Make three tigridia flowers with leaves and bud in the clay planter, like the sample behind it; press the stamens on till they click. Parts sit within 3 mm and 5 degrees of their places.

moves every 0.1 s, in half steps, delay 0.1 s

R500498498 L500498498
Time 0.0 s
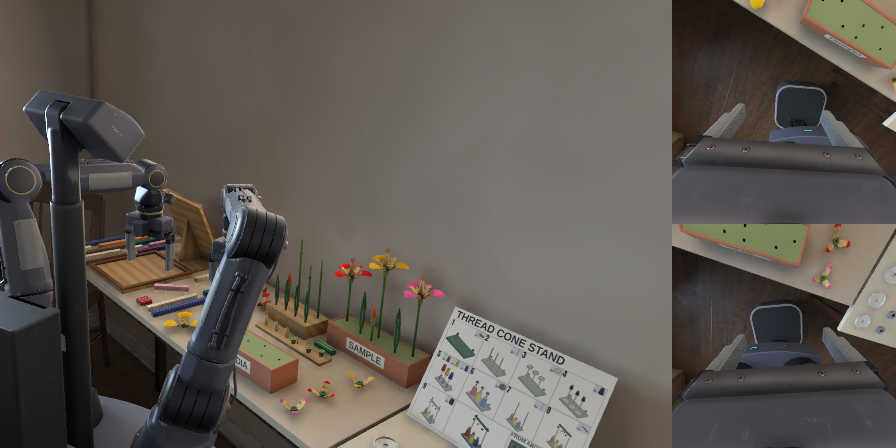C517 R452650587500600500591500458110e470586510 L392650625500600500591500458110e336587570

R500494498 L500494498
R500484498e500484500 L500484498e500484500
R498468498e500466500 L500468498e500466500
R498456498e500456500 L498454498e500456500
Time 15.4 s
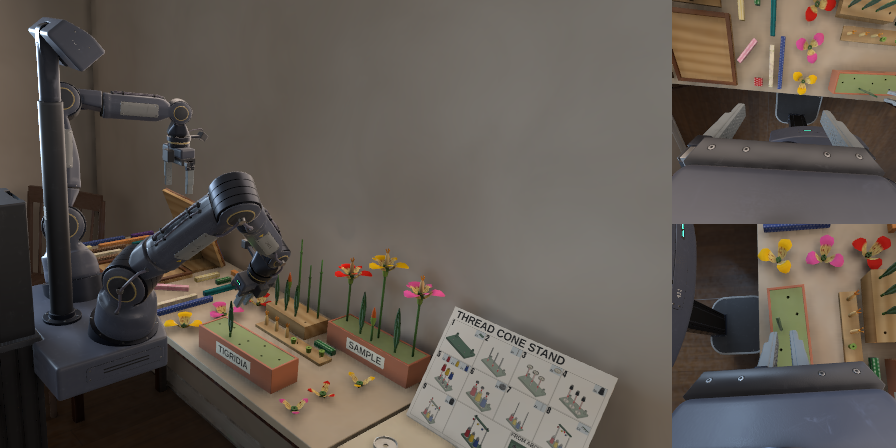C517 R450679641463584540572499570020e453583559 L390623712500600500568500427110e317559682

R567472543504522504500
R565492563504524506500
R564506577506526504500
R560518585506526502500
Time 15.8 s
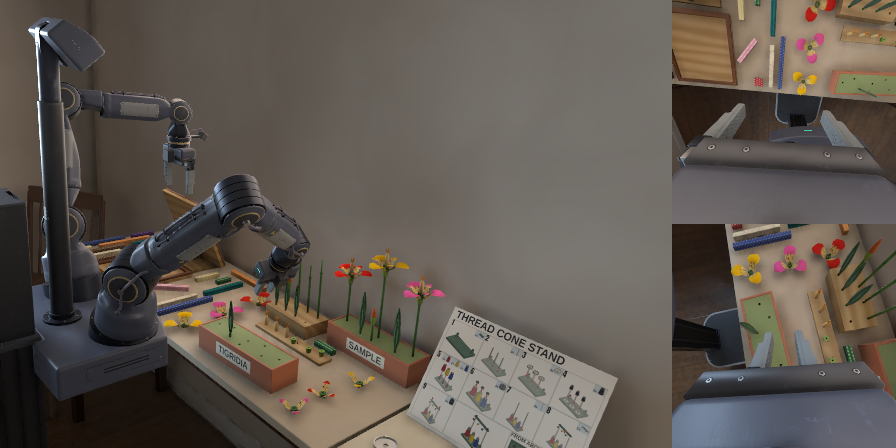C517 R464674652467581548583500556030e455585561 L390623712500600500568500427110e318559682

R552528587506526502500
R544536585506528502500
R542544585506528502500
R538544581506526502500
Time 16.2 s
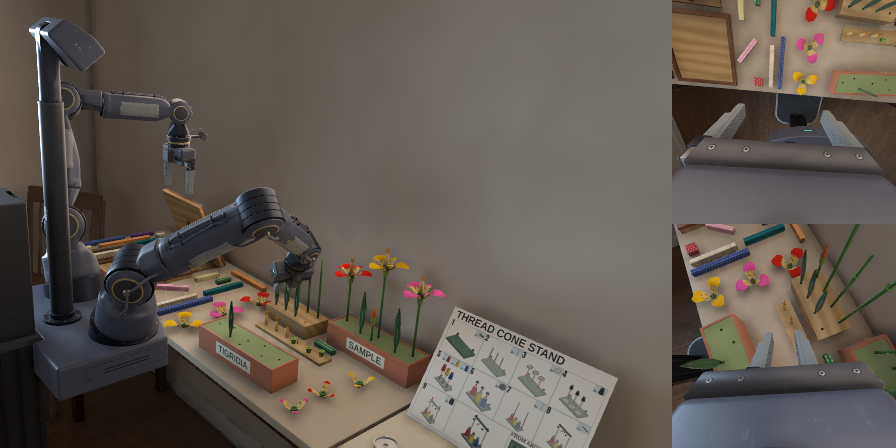C517 R476681670476578557592500539030e465594572 L390623712500600500568500427110e317559682

R536546579506526502500
R531540569506522500500
R525534555504518500500
R517522536504514498500
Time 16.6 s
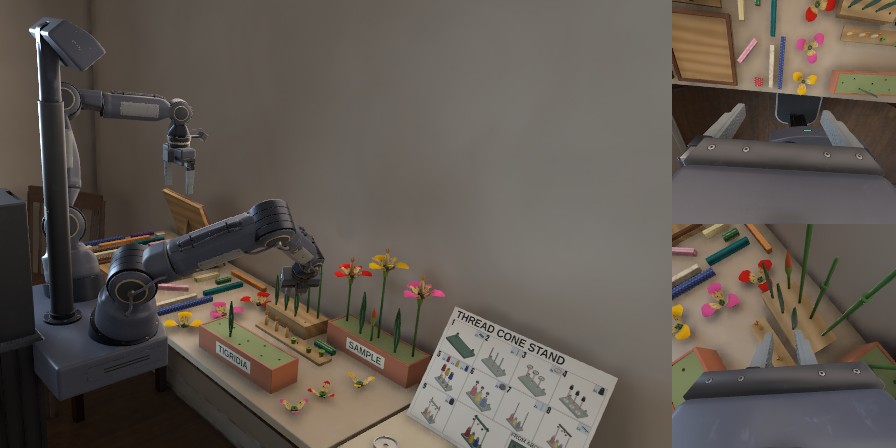C517 R484691687485575564597501523030e470603585 L390623712500600500568500427110e317559682

R511514524502510498500
R504504510
R500500502
hold
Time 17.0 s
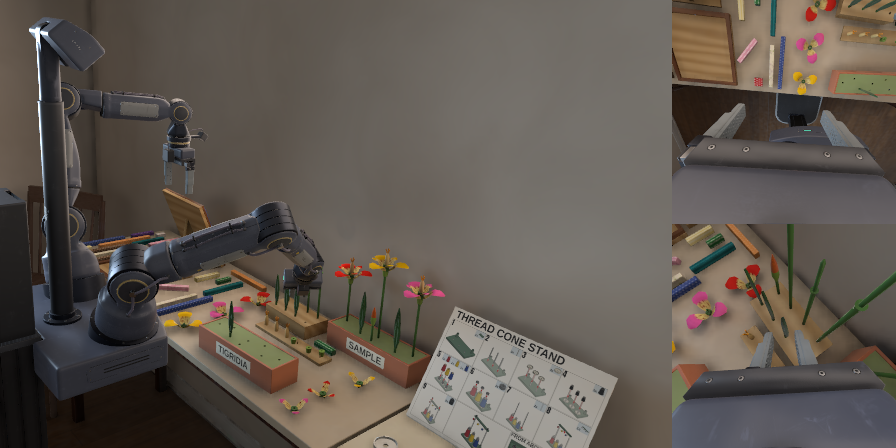C517 R486694691489575565599500517030e471606591 L390623712500600500568500427110e317559682

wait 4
R498508508
R496520518502500500500
R495528524
R497530526
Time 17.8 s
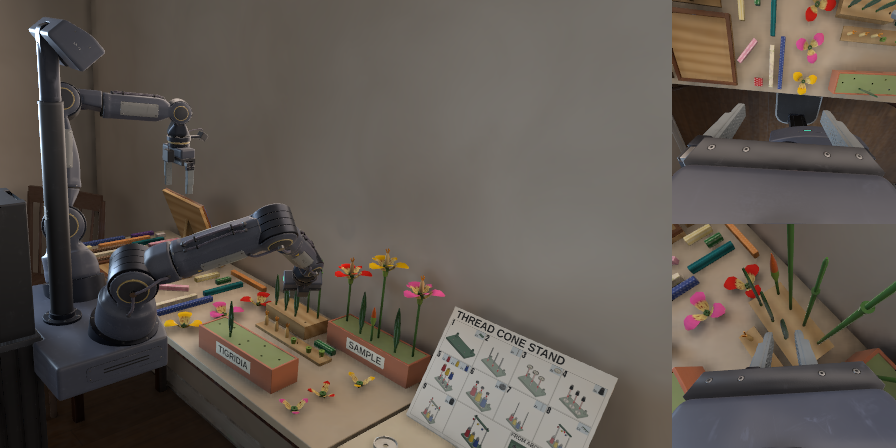C517 R486696693489575566599500517030e472609593 L390623712500600500568500427110e317559682

R496524520
R496516514
R496506506502502500500
hold
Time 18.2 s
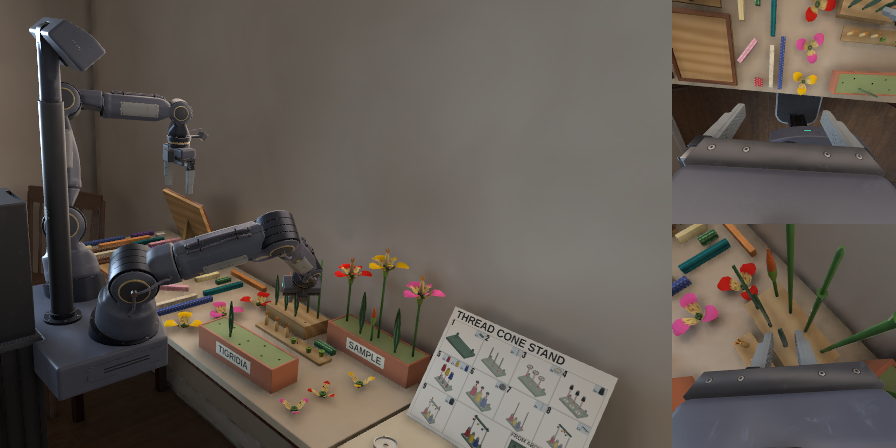C517 R485702698489574566599500517030e473614597 L390623712500600500568500427110e317559682

R500498498500500500500
R498498500500500500470
R498498500500500500500
hold
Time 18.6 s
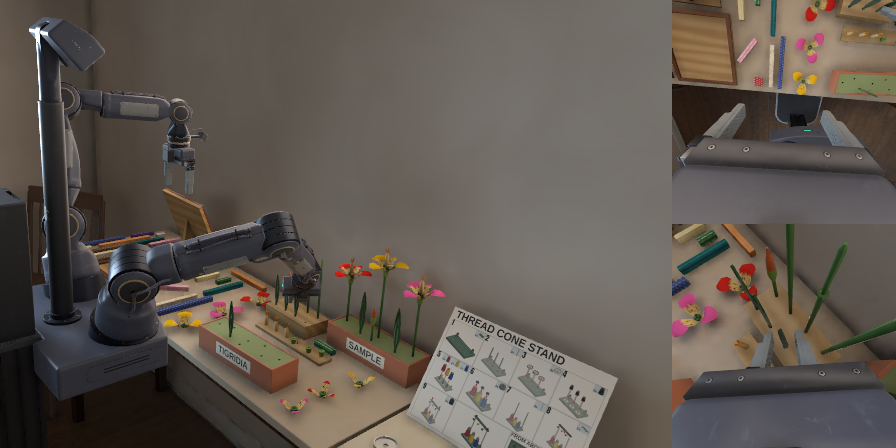C517 R485702698489574566599500516030e473614597 L390623712500600500568500427110e317559682

hold
hold
hold
hold
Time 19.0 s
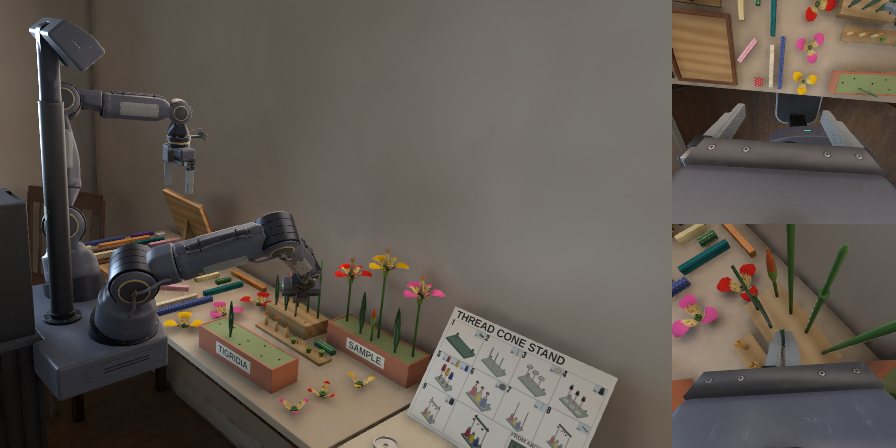C517 R485702698489574566599500517003e473614597 L390623712500600500568500427110e317559682

hold
hold
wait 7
R500478498
R500458498
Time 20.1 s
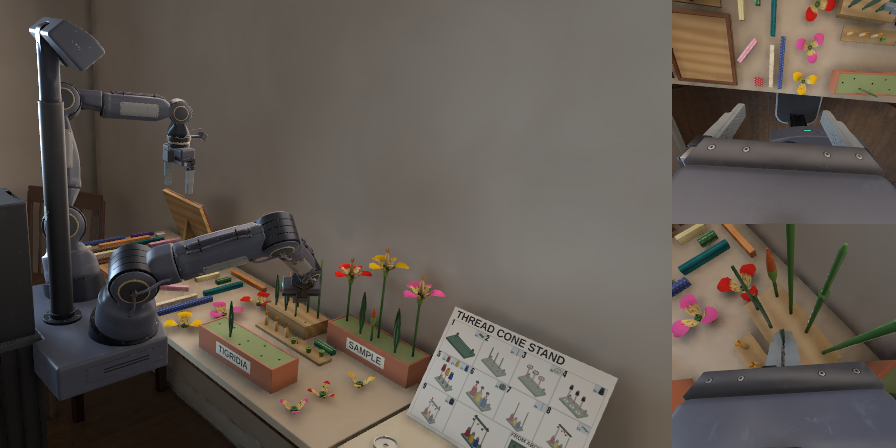C517 R485702698489574566599500517002e473614597 L390623712500600500568500427110e317559682

R500444498
R498442496500498500500
R491444476500492500500
R485452452500486500500
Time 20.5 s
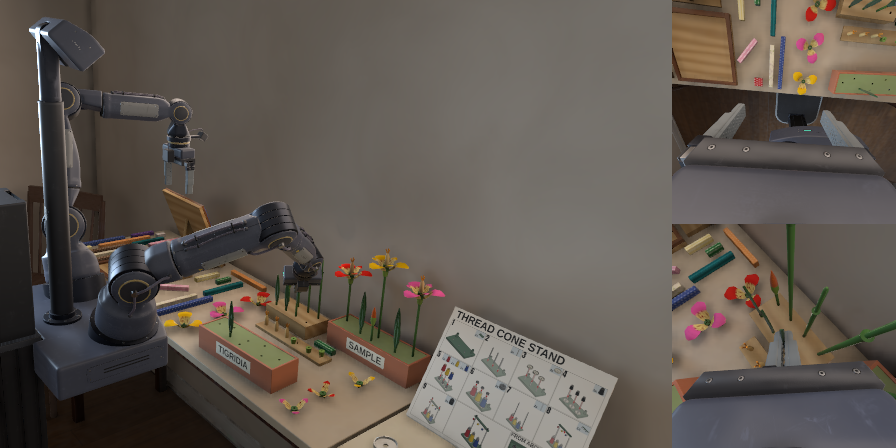C517 R485691698489574566599500517002e471607595 L390623712500600500568500427110e317559682

R482454426500480500500
R478456408500476500500
R474460399500474500500
R474466397500474500500
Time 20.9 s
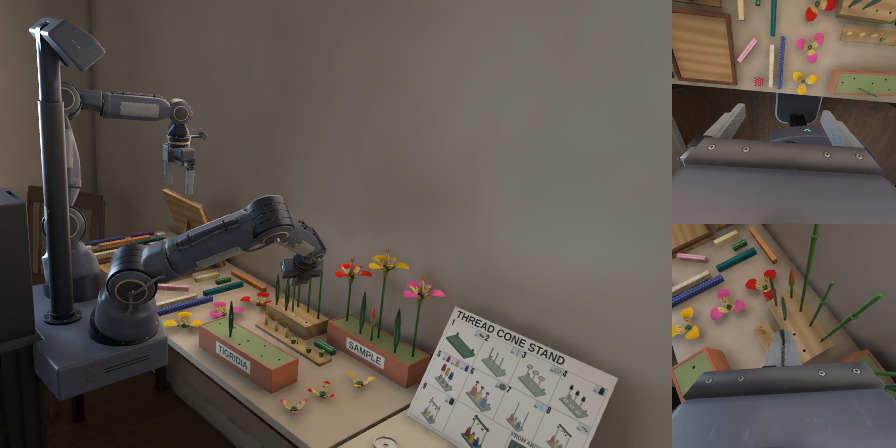C517 R482681683480574564595500530002e469600581 L390623712500600500568500427110e317559682

R472478395500474502500
R470488391500472502500
R470502391500472500500
R470514391500472500500
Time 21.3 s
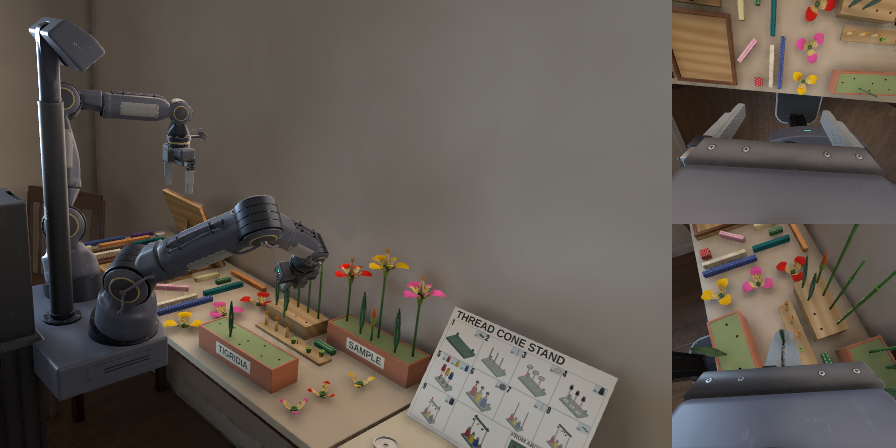C517 R476676661468574559588500548002e464596564 L390623712500600500568500427110e317559682

R468522393500474500500e481508438
R470522395500474500500e481508442
R472520409498478500500e481504454
R476516424498482500500e483502466
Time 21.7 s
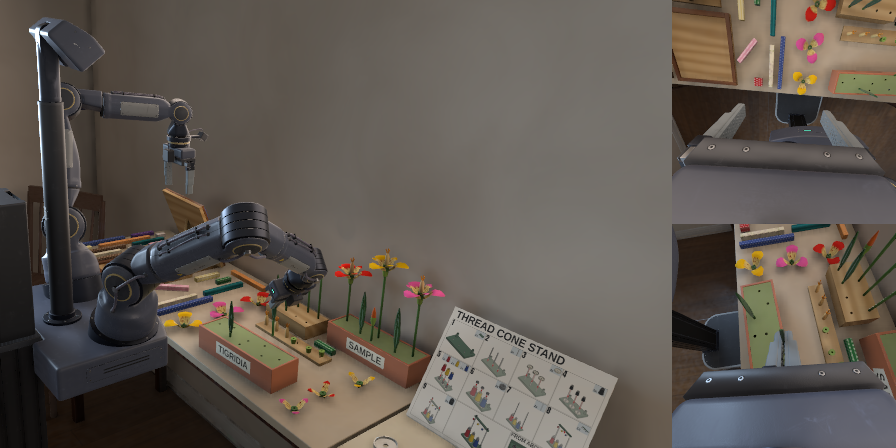C517 R470680637458574552577499564002e459596550 L390623712500600500568500427110e317559682

R483512446500486500500e490502478
R487508466500492500500
R492504486
R498500496
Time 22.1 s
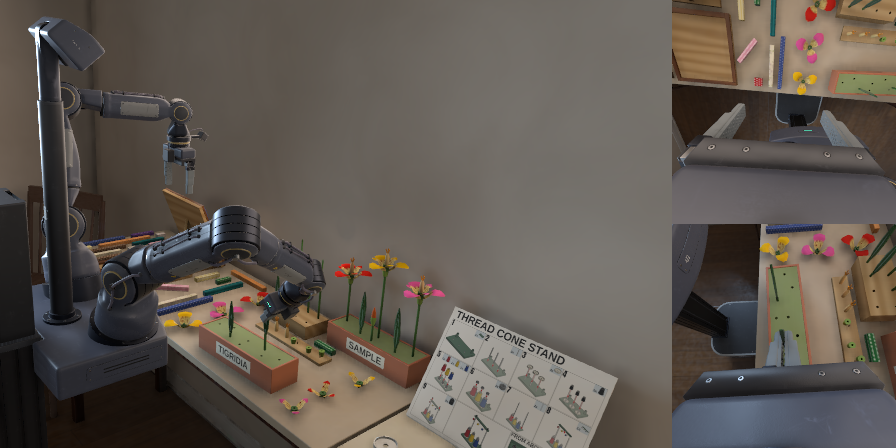C517 R466683624452574547570499572002e456596544 L390623712500600500568500427110e318559682

R500498500500498500500
R498498500
R496498500500500500500
hold
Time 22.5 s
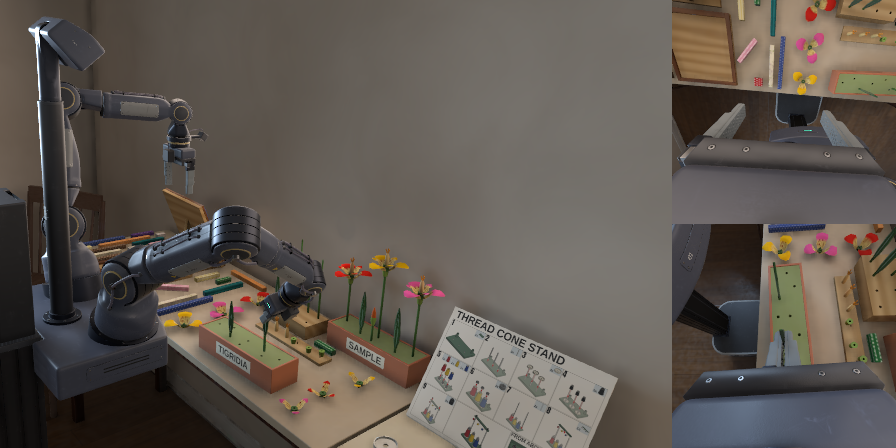C517 R466683624452574546569500572002e456596544 L390623712500600500568500427110e318559682

hold
hold
R496502496
R492504492
R490504490
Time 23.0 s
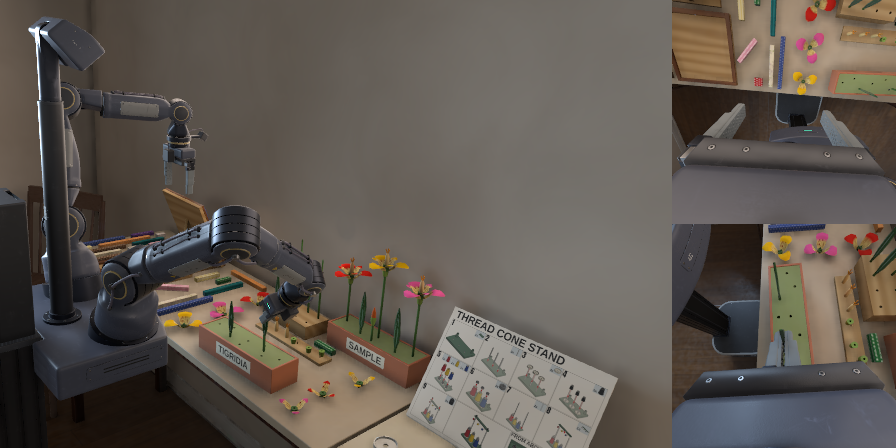C517 R466683624452574546569500572002e456596544 L390623712500600500568500427110e317559682

R492504494
R494504498
R496506498
R498506498
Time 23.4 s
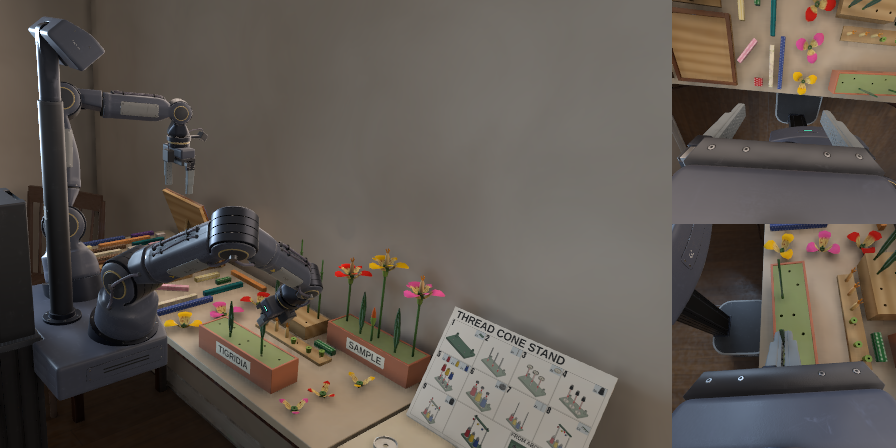C517 R465685623452574547569500572002e455596543 L390623712500600500568500427110e317559682

R498508500
R498508500
R498506500
hold
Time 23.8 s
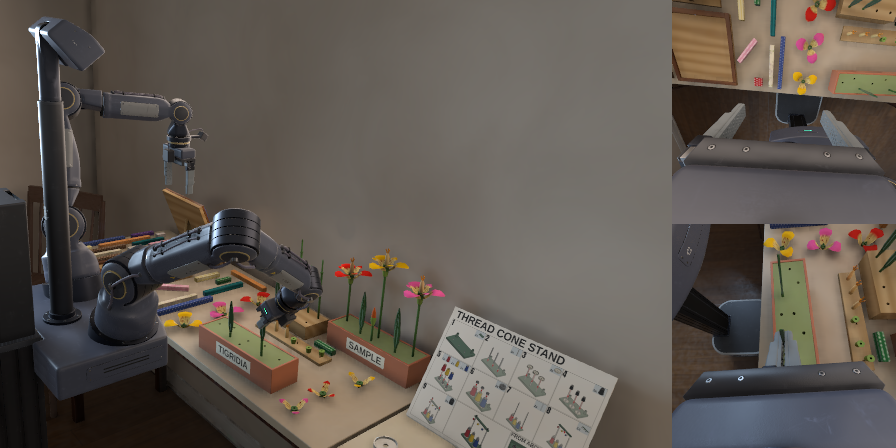C517 R465687623452574546569500572002e456598543 L390623712500600500568500427110e317559682

hold
hold
hold
hold
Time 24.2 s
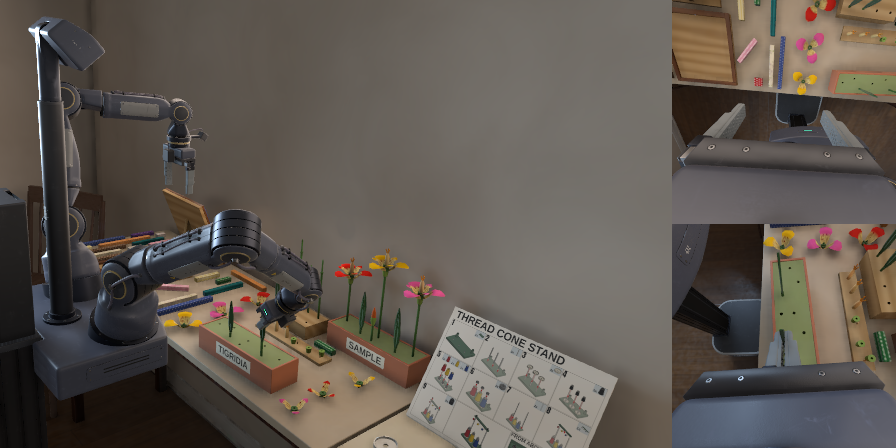C517 R465687623452574546569500572002e456598543 L390623712500600500568500427110e317559682

R496498500
hold
hold
R496516500
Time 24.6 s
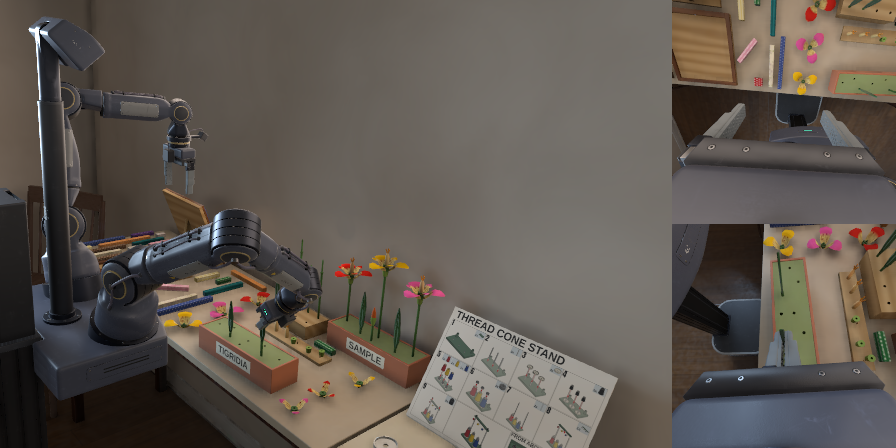C517 R464687623452575546569499572002e456598543 L390623712500600500568500427110e317559682

R494532500
R496534502498502500500
R496526502498502498514
R496514500
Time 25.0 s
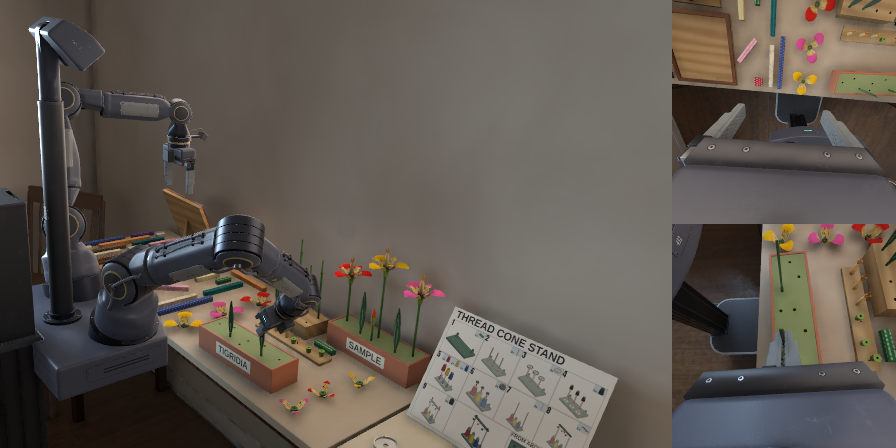C517 R464693623453575546570500572002e459601543 L390623712500600500568500427110e318559682

hold
R496510500498500500500
hold
hold
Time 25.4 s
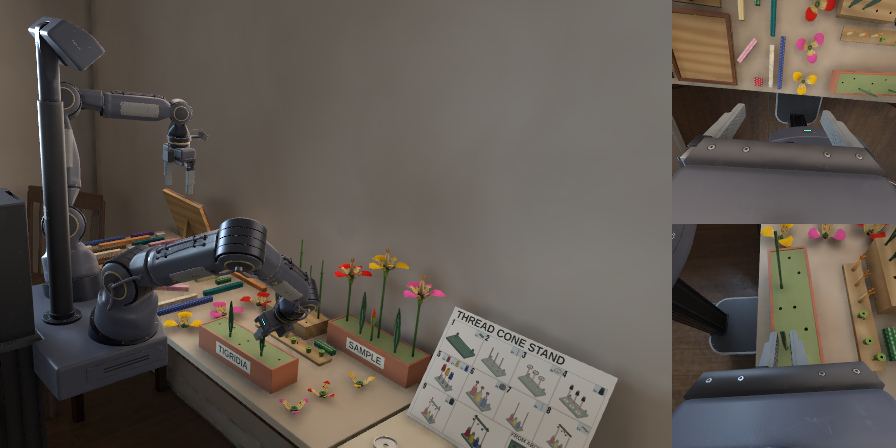C517 R464695623453575546570500572016e459602543 L390623712500600500568500427110e318559683

hold
hold
hold
R508482490 L498494500500500500460
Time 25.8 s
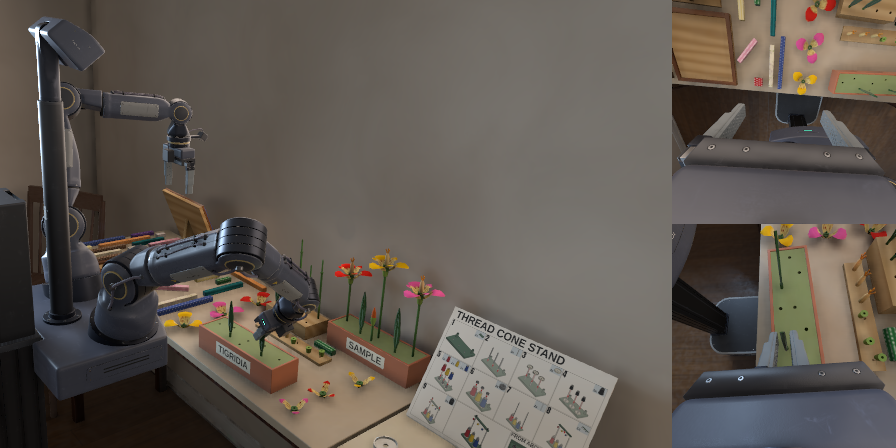C517 R464695623453575546570500572016e459602543 L390623712500600500568500427110e317559682

R520464480 L498488500500500500460
R531446473500504498500 L496486500500500500460
R535436475498508498514 L496490500500500500460
R530434491496518498500 L496494500500500500460
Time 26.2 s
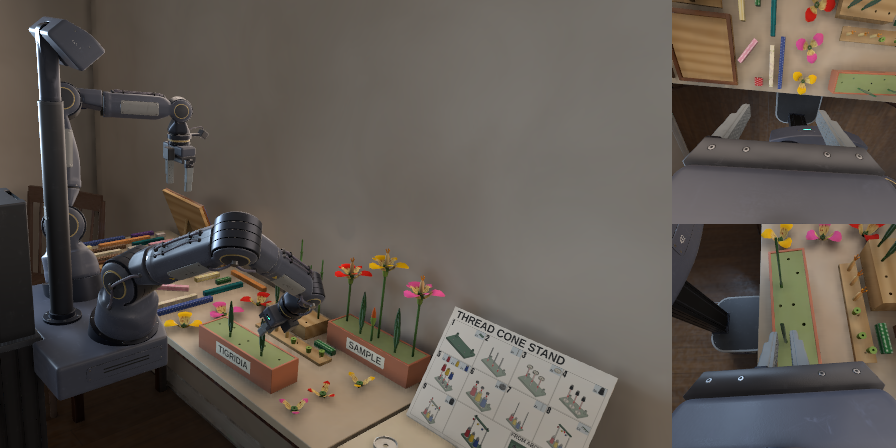C517 R468688619454576546571500571016e456598542 L390621712500600500568500427089e318559682

R520444516494528496500 L498498500500500500460
R511458536492534494500 L498500500500500500472
R503468550490536494500
R497476556490538496500
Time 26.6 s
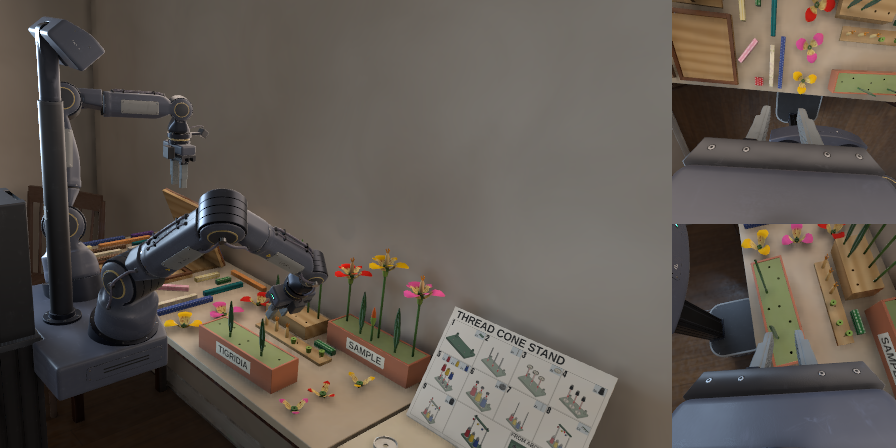C517 R474676621465579551583500556030e449587544 L390620712499600500568500427032e318559682

R495482558490538496500
R493486558492536496500
R491486560492536496500
R489488560490538498500
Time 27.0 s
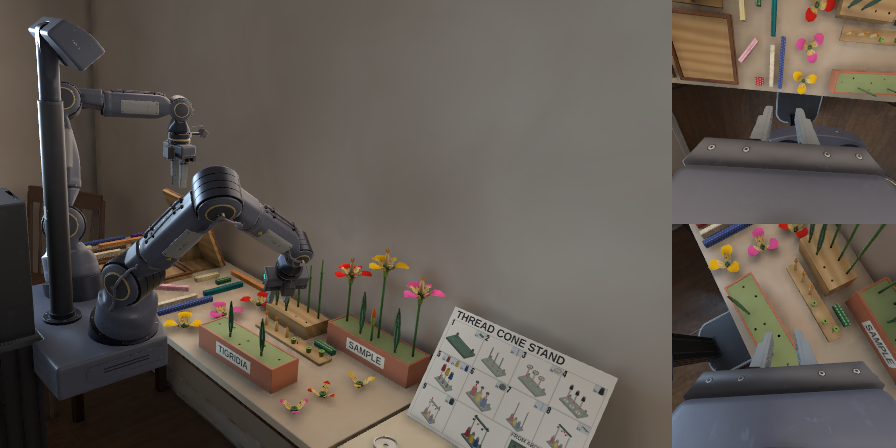C517 R473672634482584552595501531030e445578552 L390620712499600500568500427032e318559682

R489490560490538500500
R489492562490538500500
R489494562490538500500
R487496560492536500500
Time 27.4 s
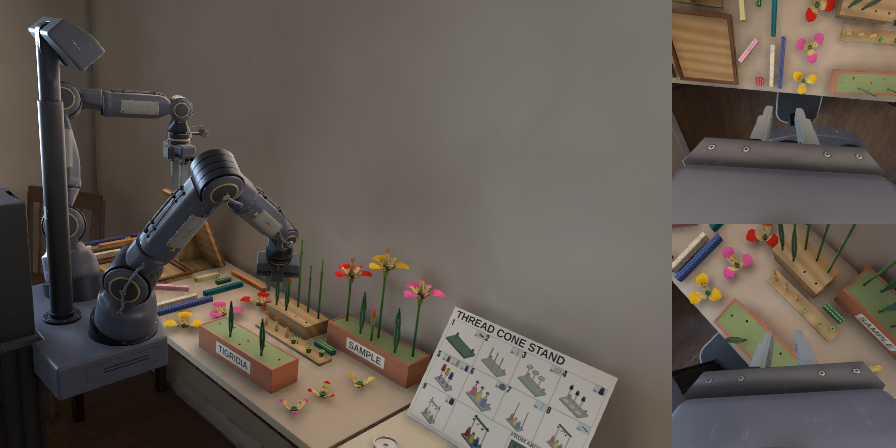C517 R472670648497588548600502503030e443573564 L390620712499600500568500427032e318559682

R487496560492538500500
R485498560494538502500
R483500560494538502500
R483502562496540500500 L498498498
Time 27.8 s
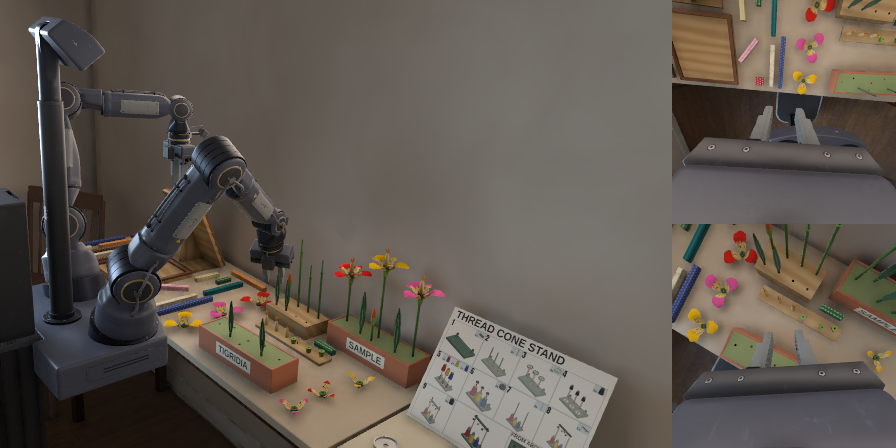C517 R469670661509590542597502475030e441569579 L390620712499600500568500427032e318559682

R483504560498540500500
R483508558498538500500
R483512558500538500500
R483514556502538498500e472508581
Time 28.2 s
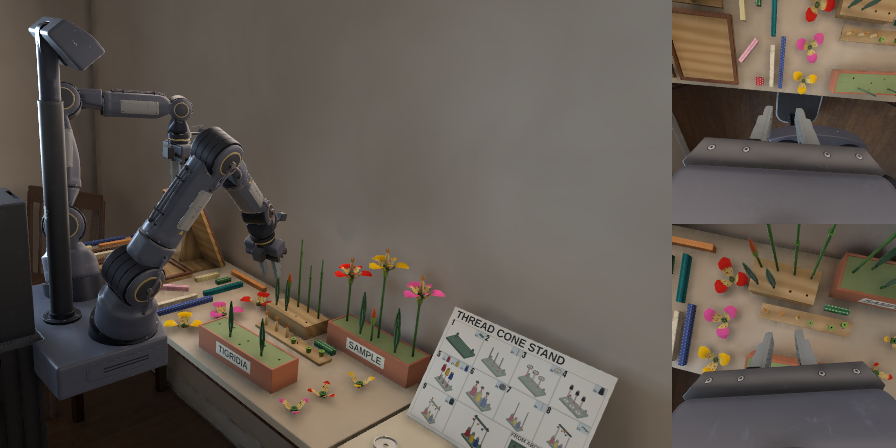C517 R466671675520592535585501448030e437567596 L390620712499600500568500427032e318559682

R483516556502538498500
R483518556504540498500
R483520554504540496500
R483522552504540494500
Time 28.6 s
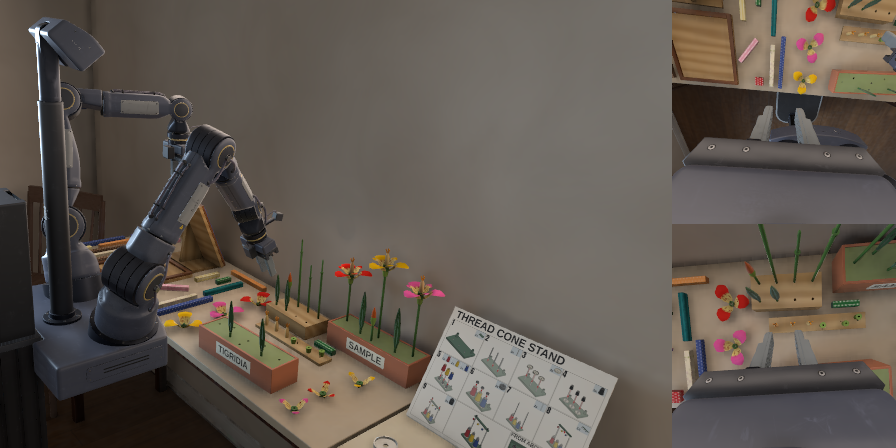C517 R463676689532591528564501423030e427570619 L390620712499600500568500427032e318559682

R485522552504538494500
R487524550504538494500
R489524548504538494500
R491526548502538494500
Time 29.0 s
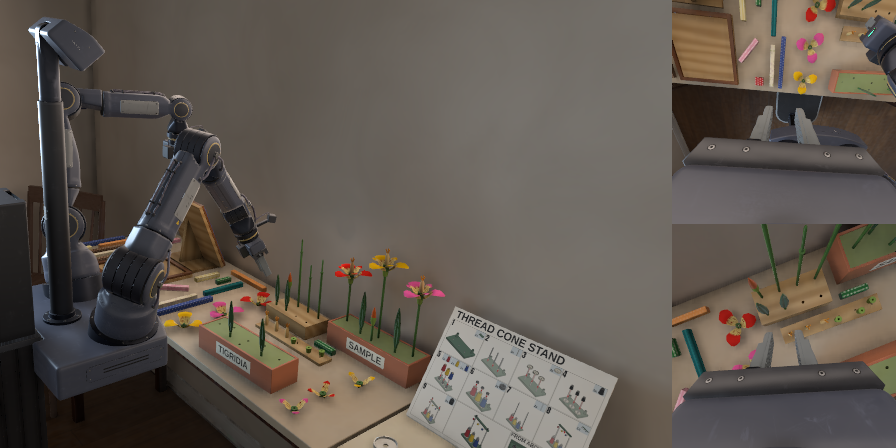C517 R460681699541589520543501410030e418575632 L390620712500600500568500427032e318559682

R495526546502538494500
R501526542502538492500
R505524538502536492500
R513524532500536492500
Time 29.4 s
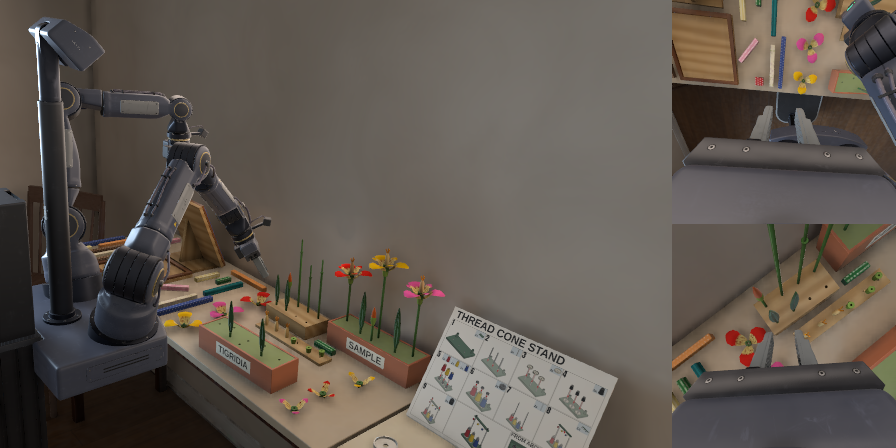C517 R459687710550586508515500401030e411587647 L390620712500600500568500427032e318559682

R521524526500534492500
R520520518500528494500
R516512510500518496500
R508506504500508498500
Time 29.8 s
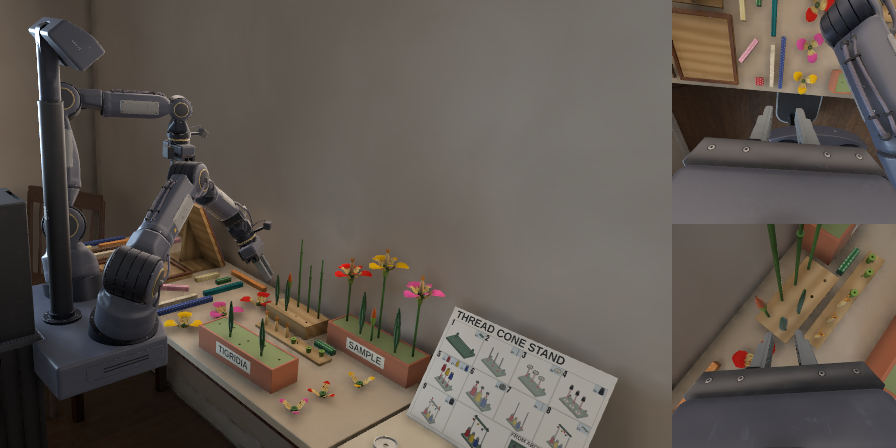C517 R463692716555583494490500401030e409601656 L390620712500600500568500427032e317559682

hold
hold
hold
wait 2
R500498496
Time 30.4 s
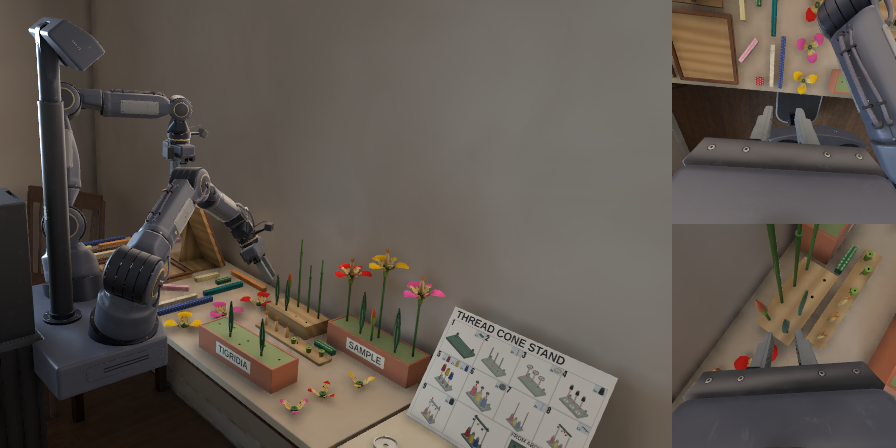C517 R464693717555583492486500401030e409604657 L390620712500600500568500427032e317559682

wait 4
R502498496 L500498494
hold
L500496494
R500498496
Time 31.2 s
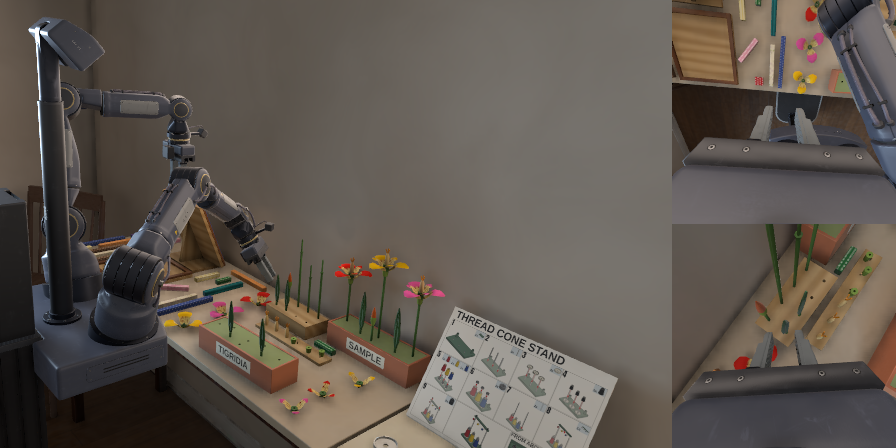C517 R464693717555583492486500401030e409604657 L390620712500600500568500427032e317559682

hold
hold
R506510494502502500500
R514522490
R522532490
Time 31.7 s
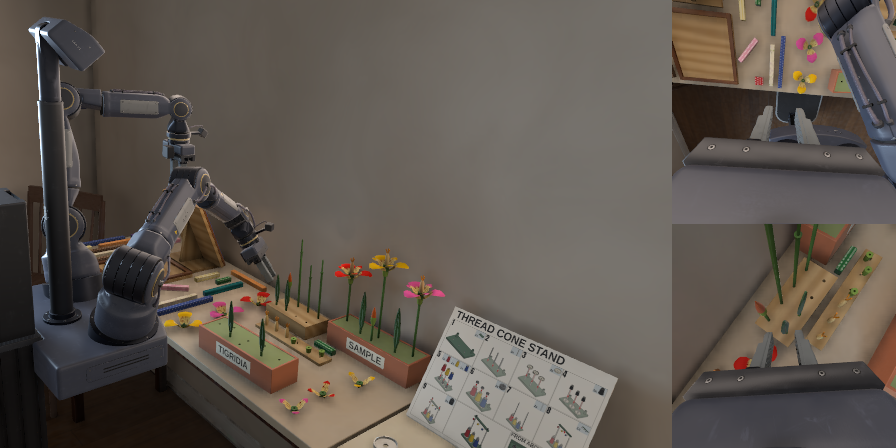C517 R465693716555583492486500401030e410604657 L390620712500600500568500427032e317559682

R524536491
R520530496
R514520496
R506508496
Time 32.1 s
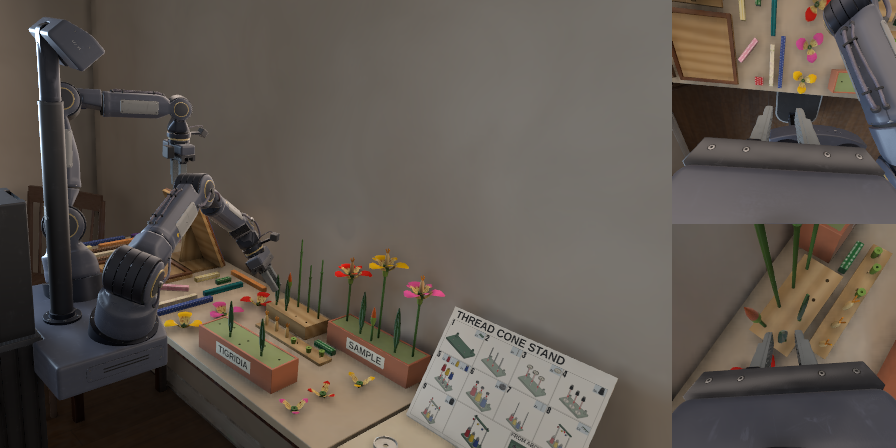C517 R470702715555583492485500401030e413609659 L390620712500600500568500427032e317559682

hold
R500498498
R500498498500500500470
R500498498
hold
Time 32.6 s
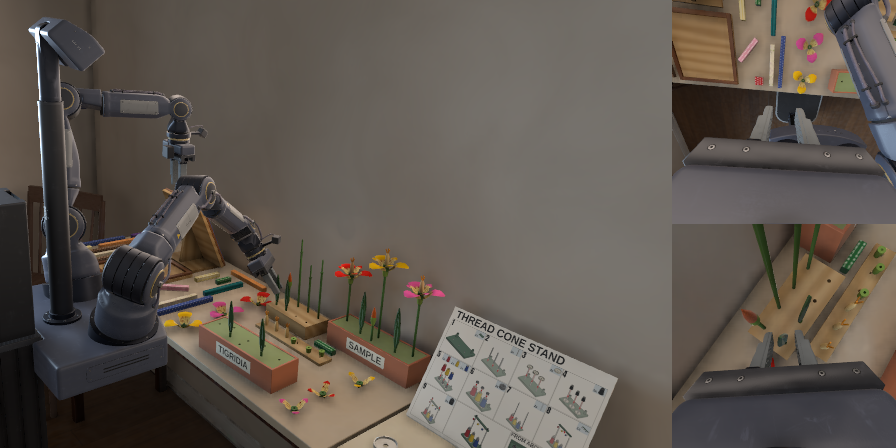C517 R470702715555583492485500401030e413610659 L390620712500600500568500427032e317559682

hold
hold
hold
hold
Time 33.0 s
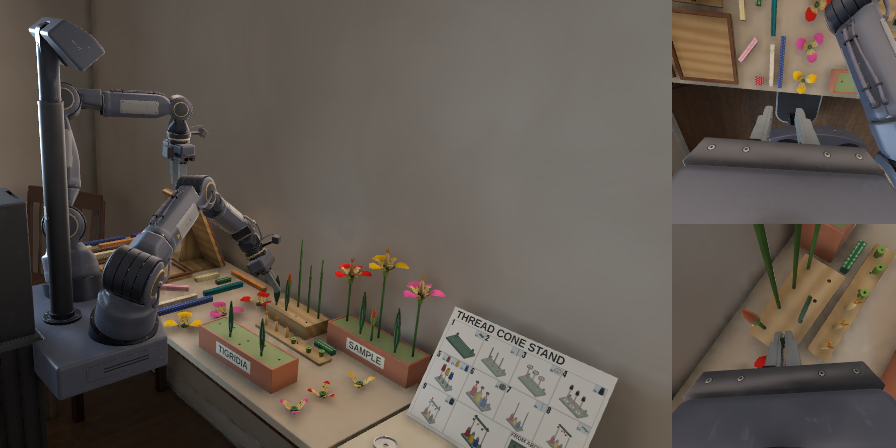C517 R470702715555583492485500401003e413610659 L390620712500600500568500427032e317559682

hold
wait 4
R500480498
R500460498
R500446498
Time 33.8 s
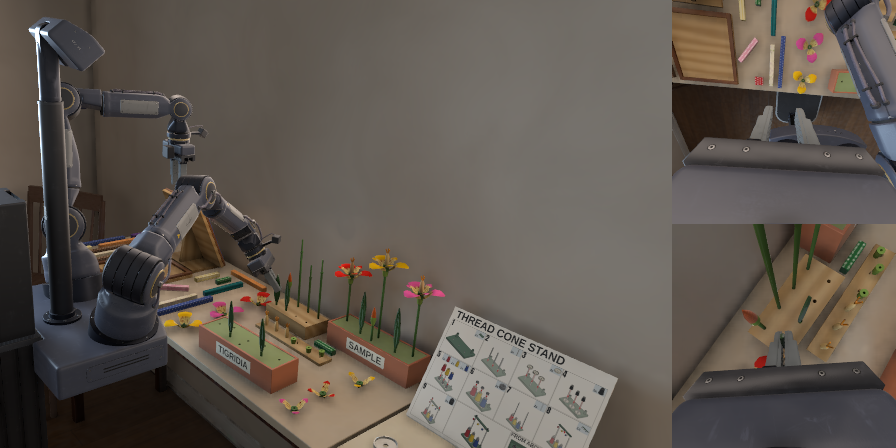C517 R470701715555583492486500401002e413609659 L390620712500600500568500427032e317559682

R498442494
R498444478500506500500
R497450456500514500500
R497452432500518500500
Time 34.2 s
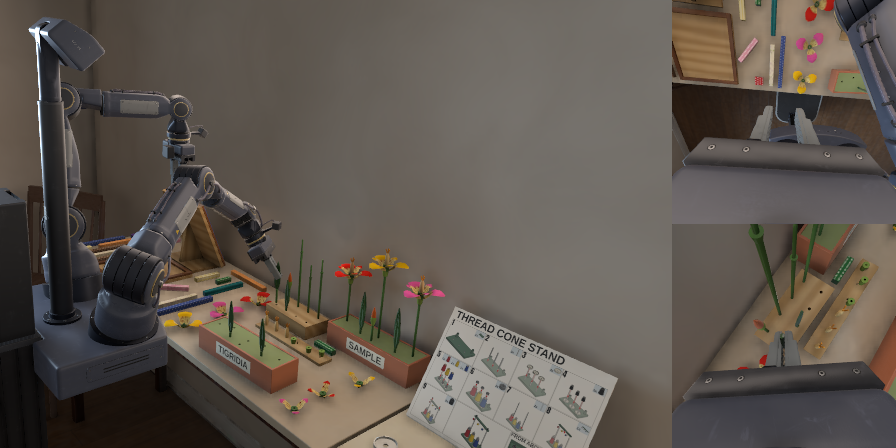C517 R470689713555583491484500401002e412601655 L390620712500600500568500427032e317559682

R494452412500522500500
R492458400500524500500
R492466396500524500500e497442452
R494476396500524500500e499448454
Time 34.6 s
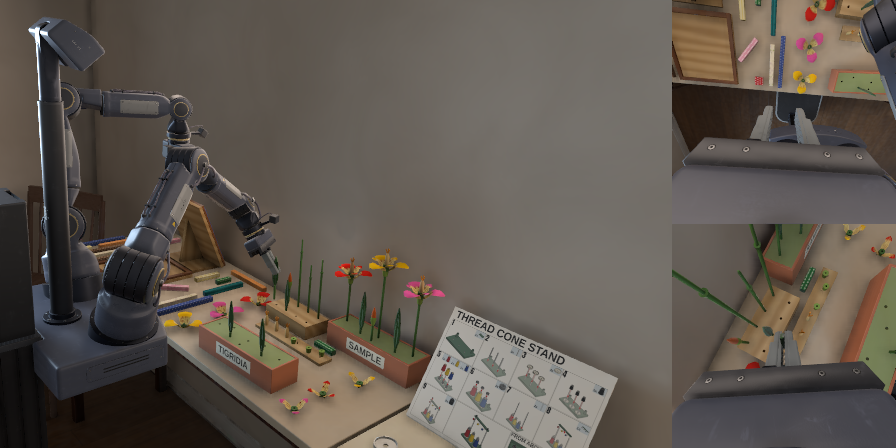C517 R469679696553583483469501405002e409587647 L390620712500600500568500427032e317559682

R496486392498526500500
R496498388498526502500
R498508392500524502500 L498500498
R498512392500524500500
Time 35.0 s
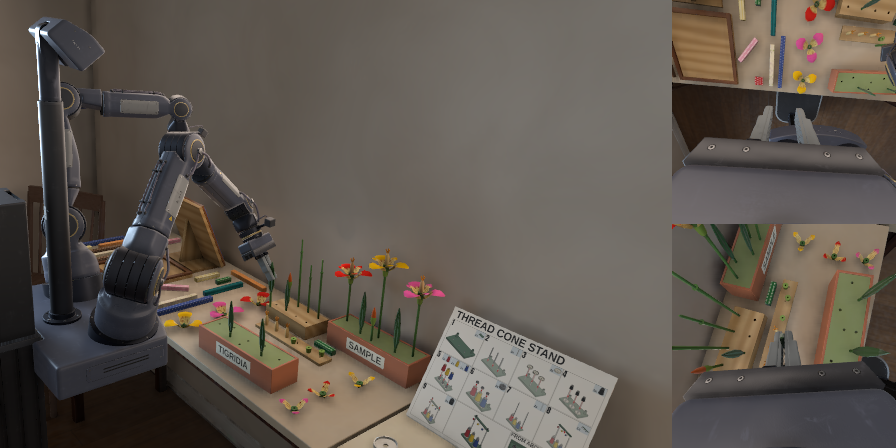C517 R467676673549583474452500412002e409576637 L390620712500600500568500427032e317559682

R498514392500524500500
R498516396500524500500
R498518396500522500500
R498516412500516500500
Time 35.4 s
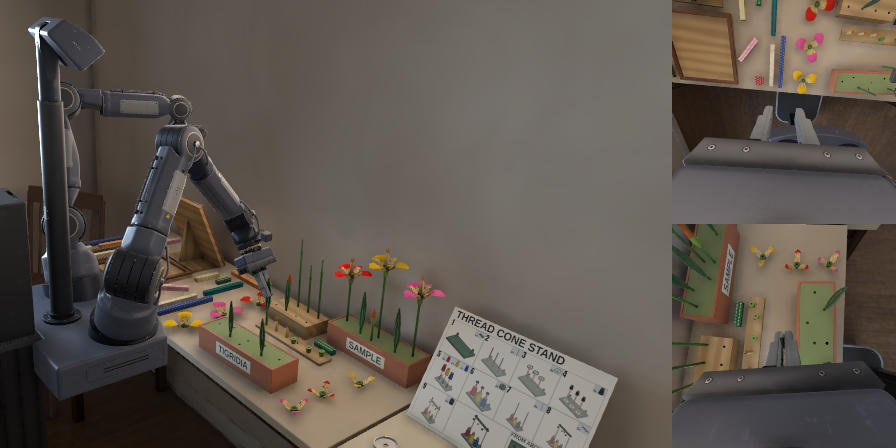C517 R467680650543583466437501422002e409571631 L390620712500600500568500427032e317559682

R498514426500512500500
R499510448
R499506468
R498502484
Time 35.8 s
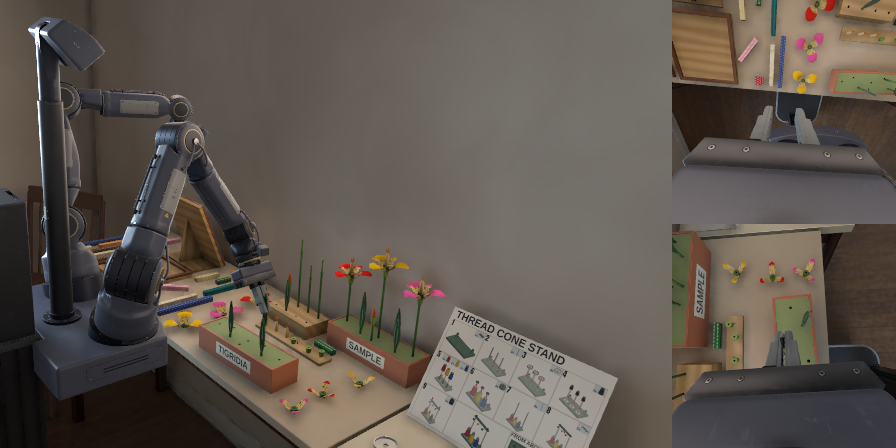C517 R467683634540583462430501428002e409570628 L390620712500600500568500427032e317559682

hold
hold
hold
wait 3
R504504506
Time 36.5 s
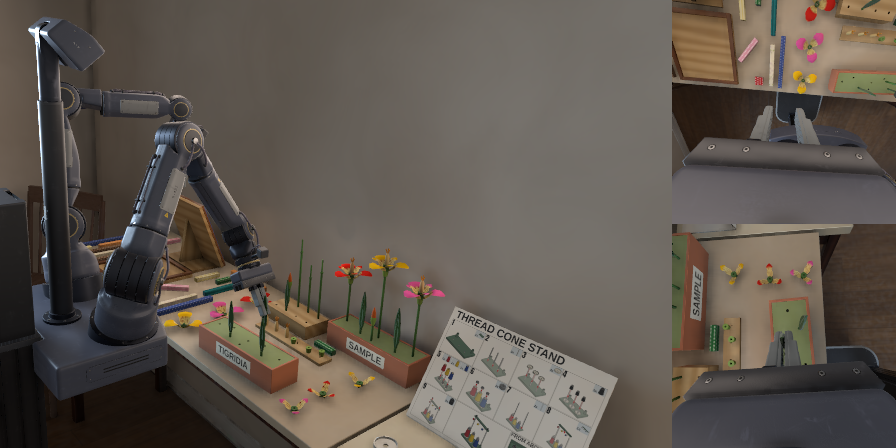C517 R467684632540583462430501428002e409569627 L390620712500600500568500427032e317559682

R508508510
R508508508
R502508502
R500508498
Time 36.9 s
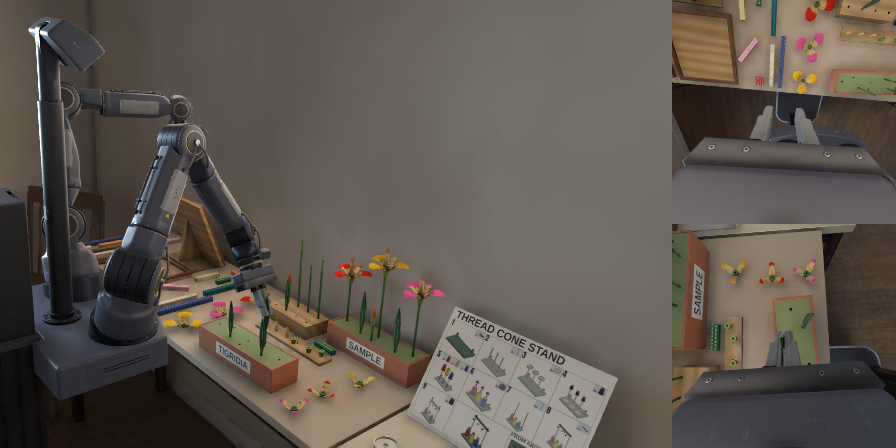C517 R468685634540583462430501428002e410571629 L390620712500600500568500427032e317559682

R498508498
R498506498
R500506498
hold
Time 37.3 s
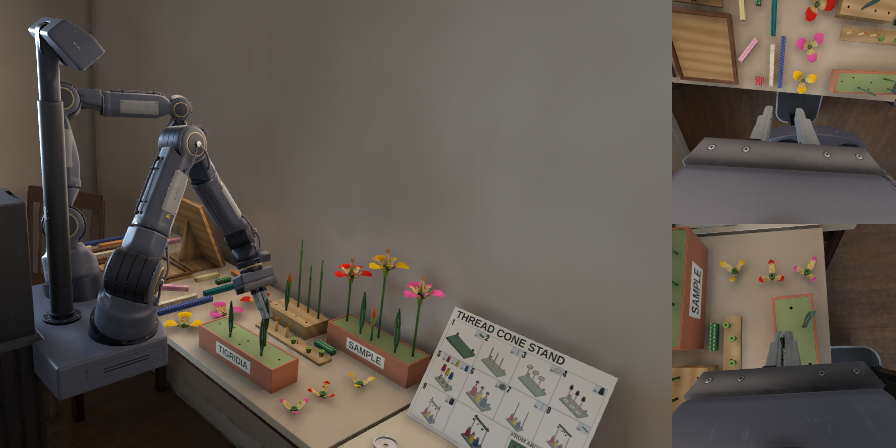C517 R468687634540583462430501428002e411572631 L390620712500600500568500427032e317559682

hold
hold
R500516498
R500532498498500500500
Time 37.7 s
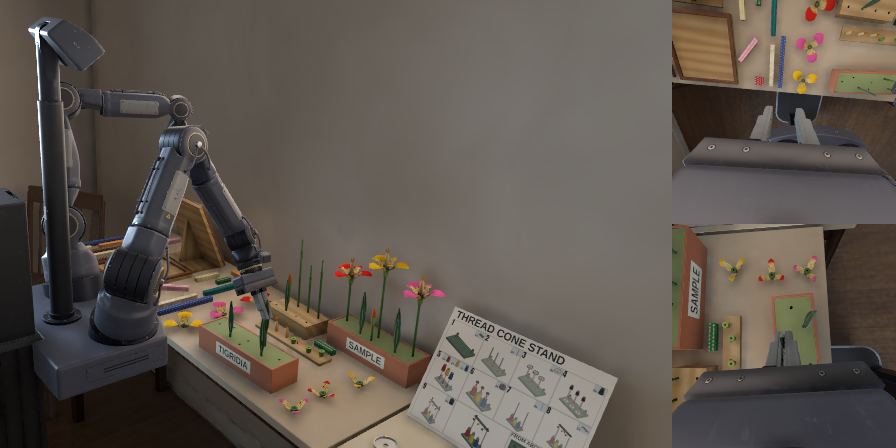C517 R468688634540584462430500428002e411572631 L390620712500600500568500427032e317559682

R500534500
R500528498498500500514
R498514498500500500500
hold
